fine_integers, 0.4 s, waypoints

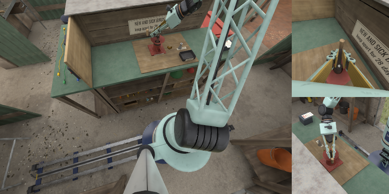R 847 -88 162, 35 62 -71, 87 -49 0, 15. Camera 39 194 703, 40 -11 -91, -26 -97 0
84746,-8831,16232,-22404,-13042,-9308,1501

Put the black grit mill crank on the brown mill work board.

83566,-7480,19731,-22442,-13056,-9212,3
